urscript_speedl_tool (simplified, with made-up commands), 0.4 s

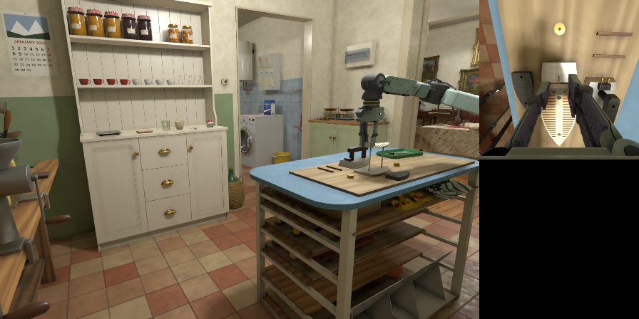R 542 196 1156, 0 100 0, -52 0 85, 29. Base. Camera 1129, -1 22 98, 100 3 0

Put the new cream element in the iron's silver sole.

speedl(in_tool([-0.002, 0.000, 0.032, 0.00, 0.00, 0.00]), a=5)
rq_move(212)
set_base([0.000, 0.000, 0.000])
